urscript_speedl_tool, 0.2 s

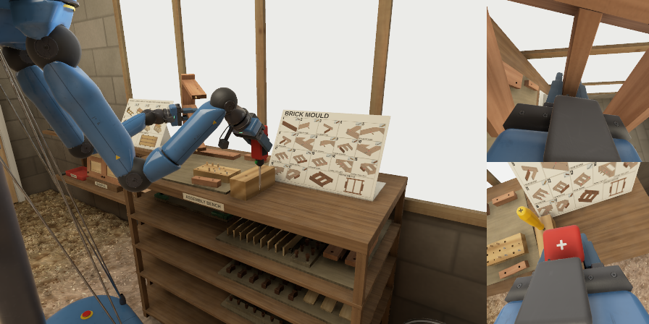R 51 255 994, 48 71 51, 73 0 -69, 46. L -237 221 1518, 94 0 34, 8 -97 -24, 22. Base. Camera 455, -1 30 95, 100 3 0

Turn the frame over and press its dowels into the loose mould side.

speedl(in_tool([0.000, 0.000, 0.000, 0.00, 0.00, 0.00]), a=5) # right
rq_move(156) # right
speedl(in_tool([0.033, 0.002, 0.061, 0.20, 0.44, 0.96]), a=5) # left
rq_move(255) # left
set_base([0.000, 0.000, 0.00])
